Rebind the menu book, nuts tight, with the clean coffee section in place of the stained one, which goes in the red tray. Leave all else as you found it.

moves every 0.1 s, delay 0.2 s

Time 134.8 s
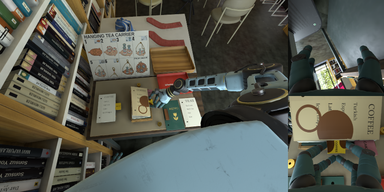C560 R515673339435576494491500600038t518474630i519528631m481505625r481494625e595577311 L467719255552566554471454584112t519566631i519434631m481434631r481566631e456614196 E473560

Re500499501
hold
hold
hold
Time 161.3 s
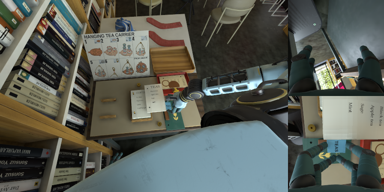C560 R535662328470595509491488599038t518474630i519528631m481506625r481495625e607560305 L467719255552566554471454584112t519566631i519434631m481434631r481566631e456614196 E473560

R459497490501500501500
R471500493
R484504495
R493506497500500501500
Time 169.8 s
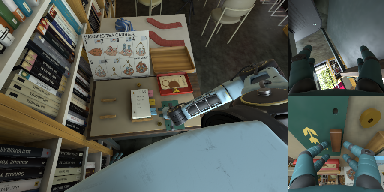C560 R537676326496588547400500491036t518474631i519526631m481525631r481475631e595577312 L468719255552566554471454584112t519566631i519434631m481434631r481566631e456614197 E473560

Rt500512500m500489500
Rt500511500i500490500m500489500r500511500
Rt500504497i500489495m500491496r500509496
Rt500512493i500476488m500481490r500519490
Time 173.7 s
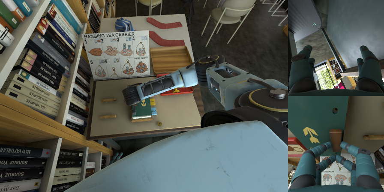C560 R487657341496588547400500491017t518484630i519517630m481505626r481495626e561583325 L468719255552566554470454584112t519566631i519434631m481434631r481566631e456614196 E473560

R500502500
R499501499
R499501498
hold
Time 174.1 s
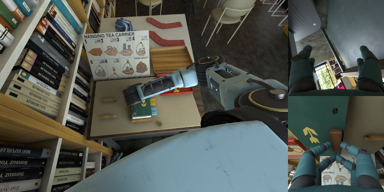C560 R487658341496588547400500491017t518484630i519517630m481505626r481495626e561583324 L468719255552566554470454584112t519566631i519434631m481434631r481566631e456614196 E473560

R501501497
R501502498
R501504499
R500504500
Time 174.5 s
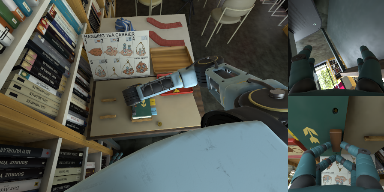C560 R487659341496588547400500491017t518484630i519517630m481505626r481495626e560583324 L468719255552566554470454584112t519566631i519434631m481434631r481566631e457614196 E473560

R500505500i499468483r500518489
hold
R501503499
Ri499468483
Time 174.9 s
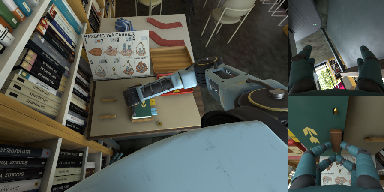C560 R487661341496588547400500491017t518484630i519517630m481505626r481495626e560584324 L468719255552566554470454584112t519566631i519434631m481434631r481566631e456614196 E473560

Ri499468483
Ri499468482
Ri499467482
Ri499467482
Rt501520490i499467482
Rt500511496i499482493m500490495r500510495
Rt499500500i500501500m500499500r500499500
Rt500498500i500502500m500502500r500498500
Rt500496500i500504500m500504500r500496500
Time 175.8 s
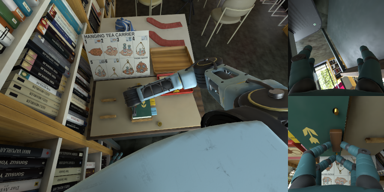C560 R487661341496588547400500491017t519484630i519517630m481505626r481495626e560584324 L468719255552566554470454584112t519566631i519434631m481434631r481566631e457614196 E473560

Rt500493501i500506500m500511502r500490502
Rt500492501i500507500m500514503r500487503
Rt500495501i500504500m500513503r500487503
Ri500501500m500510502r500490502
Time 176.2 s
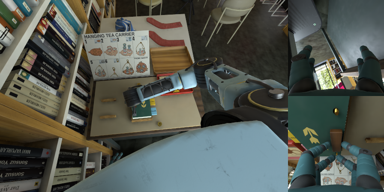C560 R487661341496588547400500491025t518480630i519522631m481510627r481490627e560584324 L468719255552566554470454584112t519566631i519434631m481434631r481566631e456614196 E473560

Rt501498500m500506502r500494502
Rm500504501
Rr500498501
hold
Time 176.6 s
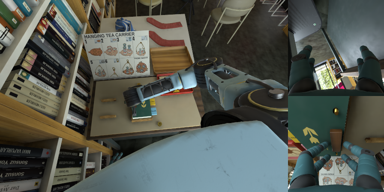C560 R487661341496588547400500491034t519475631i519525631m481524631r481476631e560584324 L468719255552566554470454584112t519566631i519434631m481434631r481566631e456614196 E473560

R500496499t500499501
R500490499
R500482501500498500500
R500476503500495500500t500501500
R501477509499487500500
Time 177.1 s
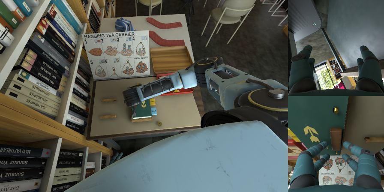C560 R487660341496588547400500491035t519474632i519525631m481525631r481476631e560584324 L468719255552566554470454584112t519566631i519434631m481434631r481566631e456614196 E473560

R501484516498478499500
R501492526497465498500
R501497535496453498500e523470508
R502500541495444497500
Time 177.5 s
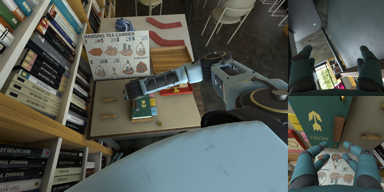C560 R487653345489589544403501475034t519474631i519525631m481525631r481476631e564579326 L468719255552566554470454584112t519566631i519434631m481434631r481566631e456614196 E473560

R502500544495439496500
R502500544496439496500
R502500544497441497500
R502506541498448497500
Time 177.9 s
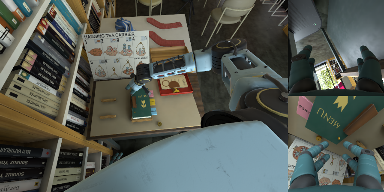C560 R487654357471592525437501423034t519474631i519525631m481525631r481475631e570570328 L468719255552566554471454584112t519566631i519434631m481434631r481566631e456614197 E473560

R502517539499458498500
R502529533500470499500
R502537528500483500500
R502537520500492500500
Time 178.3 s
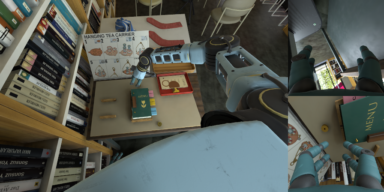C560 R488657371466594504488500401034t519474631i519525631m481525631r481475631e564568330 L468719254552566554471454584112t519566631i519434631m481434631r481566631e456614196 E473560

R502530513
R502520506501499499500
hold
R500504499
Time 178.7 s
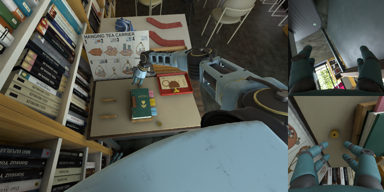C560 R489668378465594499499499400034t519474631i519525631m481525631r481475631e552578328 L468719254552566554471454584112t519566631i519434631m481434631r481566631e456614196 E473560

hold
hold
hold
R500504499
R501509499
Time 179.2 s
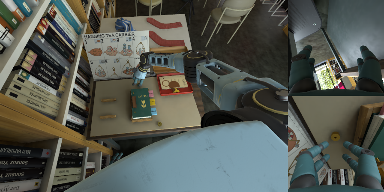C560 R489670378466594500499500400034t519474631i519525631m481525631r481475631e549580327 L468719254552566554470454584112t519566631i519434631m481434631r481566631e456614196 E473560

R501514499
R502517500
R501516500
R501513500501500500500
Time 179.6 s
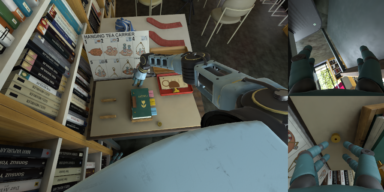C560 R489673378466594500499500400034t519474631i519525631m481525631r481475631e546581326 L468719254552566554470454584112t519566631i519434631m481434631r481566631e456614196 E473560

hold
R500503499
hold
hold
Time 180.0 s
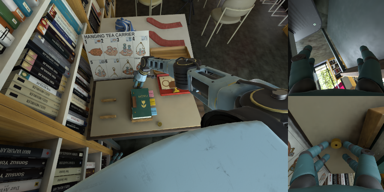C560 R489678379466594500499500400034t519474631i519525631m481525631r481475631e540584323 L468719254552566554470454584112t519566631i519434631m481434631r481566631e456614196 E473560

hold
Rt500505500i500494500m500495500r500505500
Ri500490500m500490500
Rt500506500r500505500
Rt500506499i500495500m500496500r500505500
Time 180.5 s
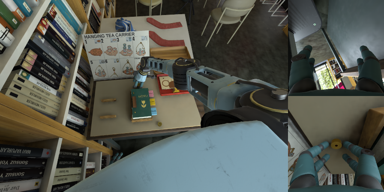C560 R489678379466594501499501400033t519475631i519525631m481524631r481476631e540584323 L468719255552566554470454584112t519566631i519434631m481434631r481566631e456614197 E473560

Rt500506500i500495500m500497500r500505500
Rt500502500i500497499m500499500r500501500
Rt500507498i500487496m500490497r500509497
Rt500513495i500478491m500481492r500518492
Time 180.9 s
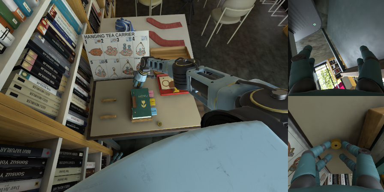C560 R489678379466594501499500400022t519481631i519520632m481516631r481482631e539584323 L468719255552566554470454584112t519566631i519434631m481434631r481566631e456614197 E473560

Rt500517492i500472486m500477488r500523488
Rt500515493i500472487m500483491r500517491
R500498499t500517493i500471486m500486492r500514493
R500492500t500516494i500471487m500486493
